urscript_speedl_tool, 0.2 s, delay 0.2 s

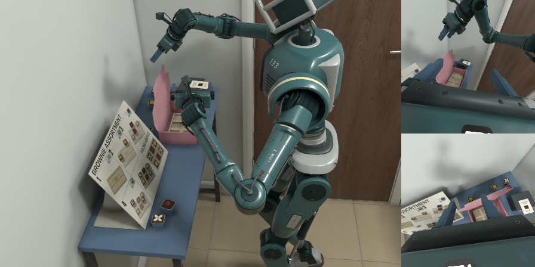R -223 862 1588, -61 76 22, 34 -1 94, 58. L -84 849 1327, -5 15 99, 100 6 4, 110. Base. Camera 1273, -4 62 78, 100 6 0

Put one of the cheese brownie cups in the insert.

speedl(in_tool([0.000, 0.000, 0.000, 0.00, 0.00, 0.00]), a=5) # right
rq_move(120) # right
speedl(in_tool([0.000, 0.000, 0.000, 0.00, 0.00, 0.00]), a=5) # left
rq_move(0) # left
set_base([0.222, -0.087, -0.25])
